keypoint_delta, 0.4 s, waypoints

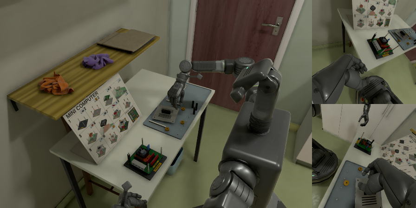R 127 867 1034, 10 99 -10, -64 -1 -77, 12, tips 15 28 124, 15 65 125, 6 44 74, -10 40 66, -22 39 59. L -59 895 489, 69 63 37, 68 -37 -63, 20, tips 15 -29 124, 21 -64 125, 4 -64 125, -12 -65 122, -27 -67 109. Base. Camera 990, 0 64 77, 100 0 0

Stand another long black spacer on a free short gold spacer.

R602531622504500508499501500t500500500i499499500m500500500r500500500l500500499 L500500500498501503504498497t500500500i500500501m500500500r500499500l500500500 B500500500
